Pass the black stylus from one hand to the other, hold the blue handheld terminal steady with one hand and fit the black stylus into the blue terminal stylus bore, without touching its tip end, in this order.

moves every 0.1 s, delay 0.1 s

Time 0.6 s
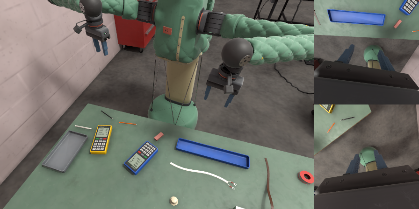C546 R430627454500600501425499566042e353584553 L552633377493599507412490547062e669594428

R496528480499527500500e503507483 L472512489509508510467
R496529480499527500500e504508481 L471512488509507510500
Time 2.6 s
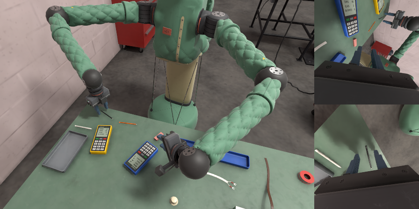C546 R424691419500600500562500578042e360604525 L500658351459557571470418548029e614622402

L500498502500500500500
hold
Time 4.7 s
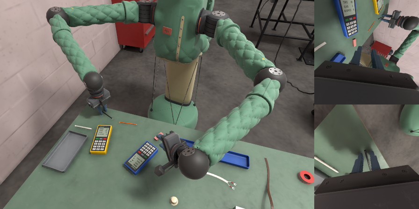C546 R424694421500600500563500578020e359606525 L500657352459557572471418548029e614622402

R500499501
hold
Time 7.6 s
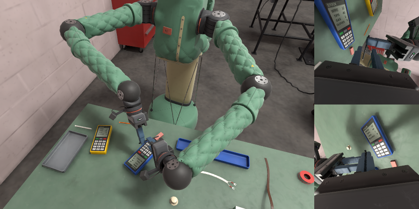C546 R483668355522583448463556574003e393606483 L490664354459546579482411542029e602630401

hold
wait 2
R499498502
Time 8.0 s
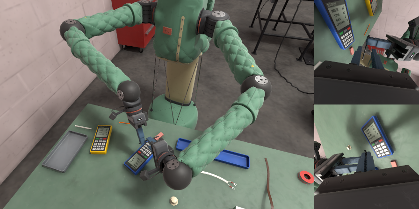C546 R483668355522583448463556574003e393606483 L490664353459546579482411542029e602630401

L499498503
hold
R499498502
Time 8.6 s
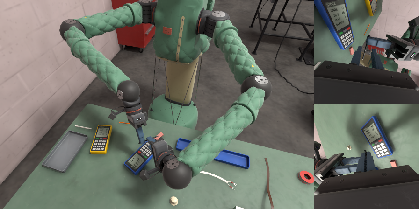C546 R482668355522583448463556574003e393606483 L490664354459546579482411542029e603630401

L496505510
L494507514500501500500
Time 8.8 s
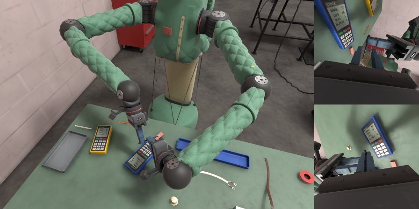C546 R482668355522583448463556574003e393606483 L489665355460545580483411542023e603631401

L494506514
L494505512
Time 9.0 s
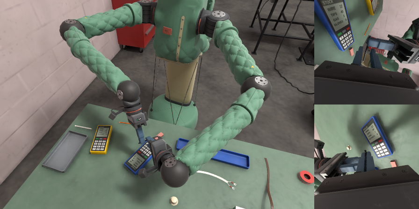C546 R482668355522583448463556574003e393606483 L488667358460545580483411542023e603632401

L495503510
L498501506
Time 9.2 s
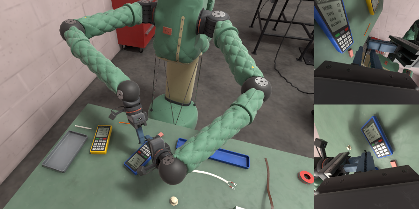C546 R482668355522583448463556574003e393606483 L487668360461545580483411542023e604632401

hold
hold
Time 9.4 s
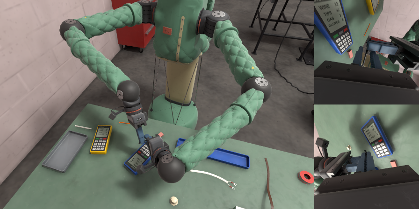C546 R482668355522583448463556574003e393606483 L487669361460545580483411542023e604633401

L499499501499501500478
hold
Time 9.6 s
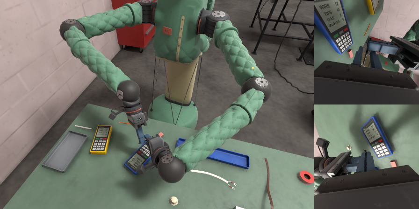C546 R482668355522583448463556574003e393606483 L487669361461545580483411542023e604633401

L499498502500500499500
hold
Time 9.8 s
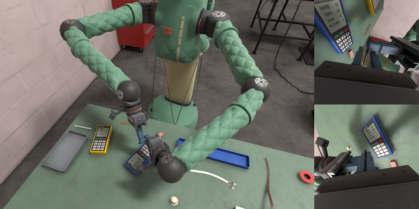C546 R482668355522583448463556574003e393606483 L487669360461546580483411543012e604632401

L500498502500500500500
hold
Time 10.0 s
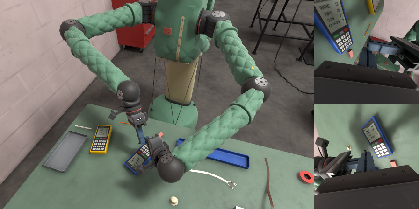C546 R482668355522583449463556574003e393606483 L487669361461546580483411543004e604632401

hold
R499498502499500500500
hold
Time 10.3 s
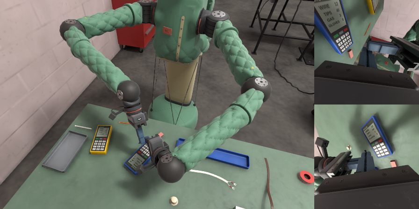C546 R482668355522583448463556574003e392606483 L487669361461546580483411543004e604632401

hold
hold
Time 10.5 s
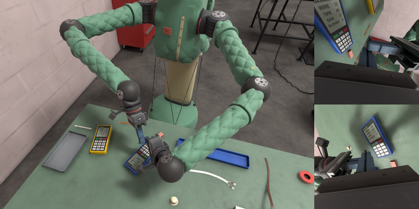C546 R482668355523582448463557574003e392606484 L486669361461546580483411543004e604632401

R500498501
R500498501500500500520
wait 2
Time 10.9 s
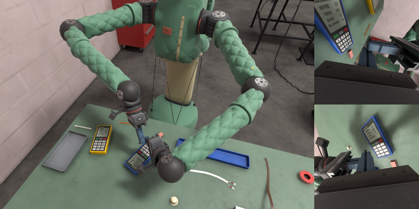C546 R482668355523583448463556574020e392606483 L487669361461546580483411543004e604632401

hold
R499498502
R498494504
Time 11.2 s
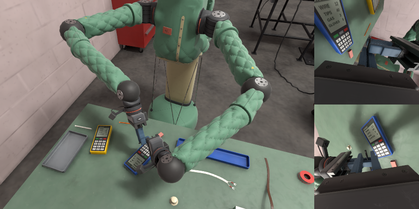C546 R482668355523583448463556574023e392606483 L487669361461546580483411543004e604632401

R497489507
R496484511
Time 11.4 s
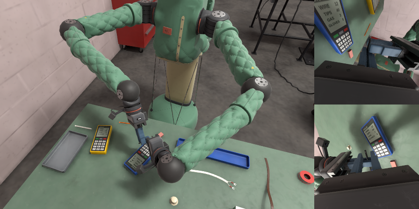C546 R482667356522582448463556574023e391605484 L487669361461546580483411543004e604632401

R495482512 L500498501
R496486509 L500498499500499500500
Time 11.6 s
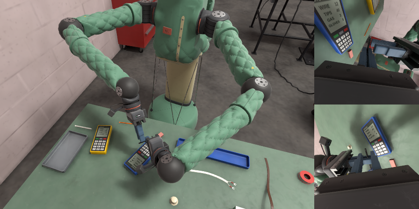C546 R481663358522582448463557574023e390603486 L487669361461546580483411543004e604632401

R499492506501499501540 L500498495499497500500e487502498
R503501503505496504540 L500498485499493501500e489502499
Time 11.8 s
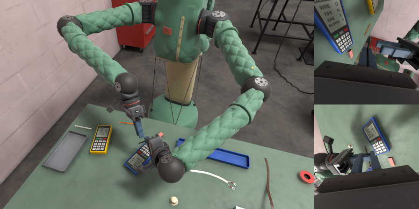C546 R481661360522583448463556574023e389602487 L487669360460546580483411542004e604632401

R506507502509493506540 L501497474498489501500
R509513503513489510540 L502497463497485502500e489513500
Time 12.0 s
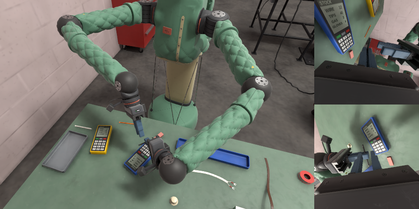C546 R481662360521586453458551575045e392602484 L487669356455546577481411542004e604632401

R511516504516486512540 L502497457497482502500e487514499
R512516504518486513500 L503497454497481502500e486514500
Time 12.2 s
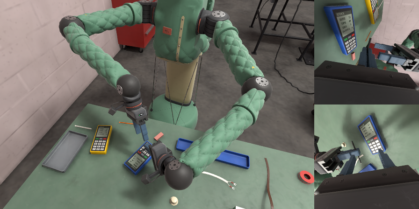C546 R484666360518592464448540575085e398601479 L487668347446547570477412542004e604634401

R511517504518485514500 L503495452497480502500e483514499
R510517504517486513500 L502496454497480502500
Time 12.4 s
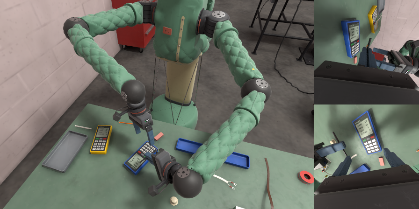C546 R486670361512597479436524573096e407601473 L488668336436547561473412540004e604636401

R508519504515489510500 L502496454497481502500
R505524504510493507500 L502495456496482502500
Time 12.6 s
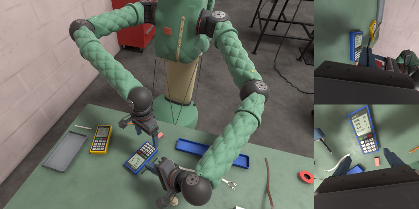C546 R488674361505600493428509569096e415602469 L488668325428547550469413537004e603637401

R502528503505496504500 L501496461497483501500
R500523502501498502500 L501496472498487501500
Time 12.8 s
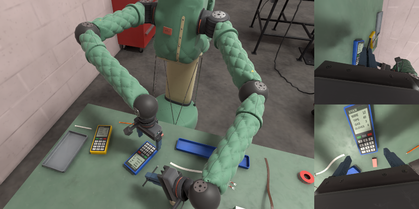C546 R489680362501600499424501565096e418605466 L489667316421547539465413535004e602637401

R500515501 L501496482498492501500
R500507501 L500497492499496500500
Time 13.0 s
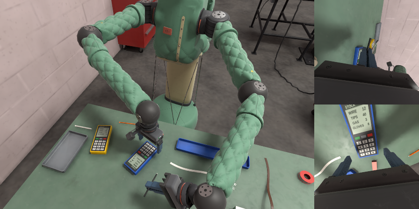C546 R489685361500600500424500565096e419607466 L489667310418547532463413533004e602637401

R500501502500500500500 Le480498498
Re509507495
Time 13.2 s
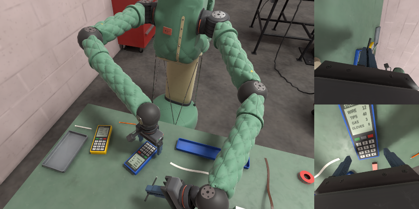C546 R490686361500600500424500565096e419608466 L489667308417547531462413532004e601636401

R500498501 L500496502
L500497502
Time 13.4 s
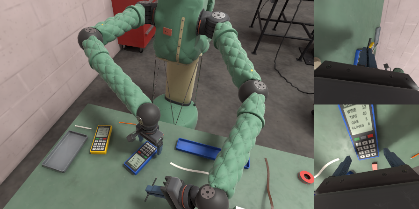C546 R490686362500600500424500565096e419607466 L489667308417547530462413532004e602635401

hold
hold
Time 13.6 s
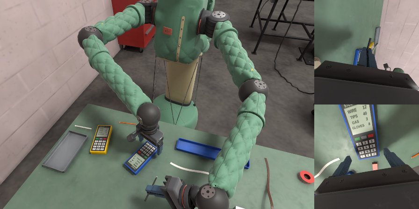C546 R490686361500600500424500565096e419607466 L489667308417547530462413532004e602635401

R499499502500500500490
R499502503
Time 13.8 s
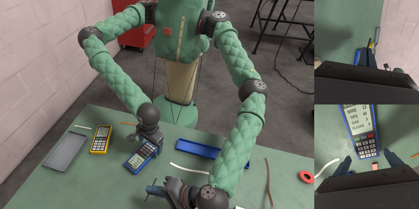C546 R490686361500600500424500565096e419607466 L489667308417547531462413532004e602635401

R499504503
R500504503 L499498502
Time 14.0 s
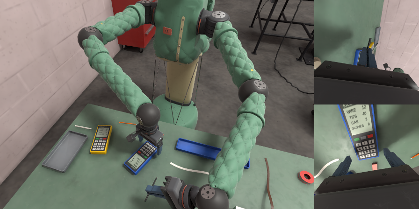C546 R489687362500600500424500565086e419608466 L489667308417547531462413532004e602635401

R500504503 L499498502
R499504503
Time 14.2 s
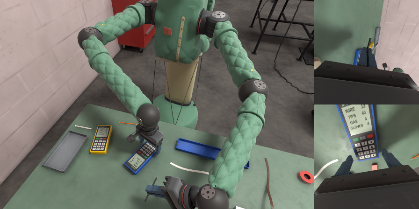C546 R490688362500600500424500565086e419608466 L489667308417547531462413532004e601635401

R499504502
R500504502
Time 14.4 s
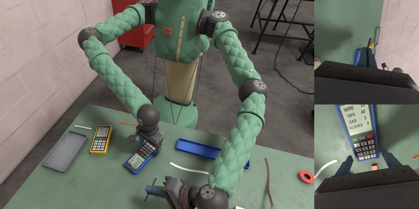C546 R489689362500600500424500565086e418609466 L489667308417547531462413532004e601635401

R500504502
R500504502
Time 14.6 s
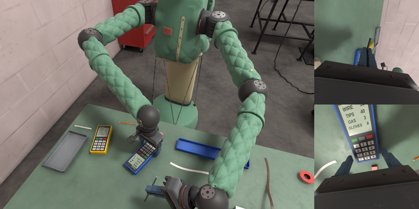C546 R489691362500600500424500565086e419610466 L489667308417547531462413532004e601635401

R500504501
R500503501
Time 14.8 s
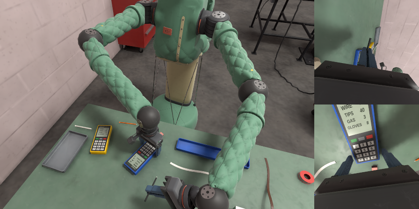C546 R489692362500600500424500565086e419610466 L489667308417547531462413532004e601635401

R499502501
hold
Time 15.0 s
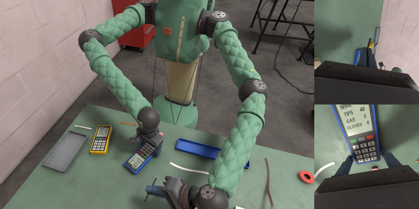C546 R490693362500600500424500565086e419611466 L489667308417547531462413532004e601635401

hold
R500498502500500500472
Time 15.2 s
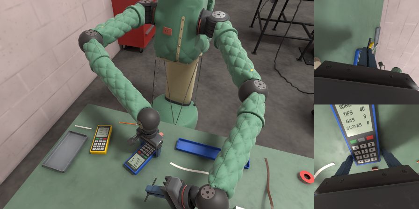C546 R489693362500600500424500565086e419611466 L489667308417547531462413532004e601635401

hold
hold
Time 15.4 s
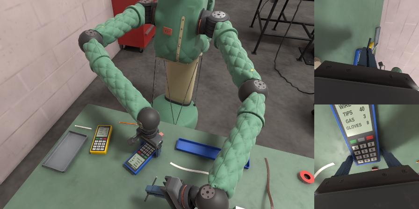C546 R489693362500600500424500565069e419611466 L489667308417547531462413532004e601635401

hold
hold
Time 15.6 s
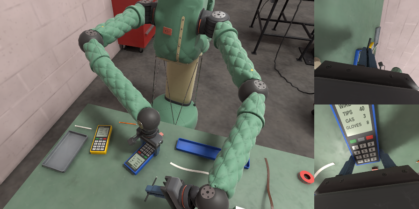C546 R490693362500600500424500565069e419611466 L489667308417547531462413532004e601635401

hold
R499492501
R500485501
R503475501499499500500
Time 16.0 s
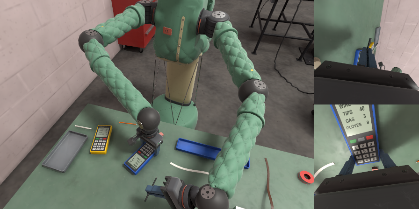C546 R489692362500600500424500565069e419610466 L489667308417547531462413532004e601635401

R507469501498497501500 L500497503
R517471501495493502500 L502498506
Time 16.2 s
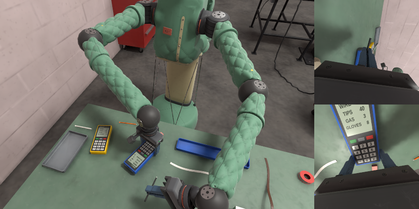C546 R490686362500600500423500564069e419606466 L489667308417547531462413532004e602635401

R527478500493489502500e519492492 L504499510
R534484499492486502500e522494491 L506500513
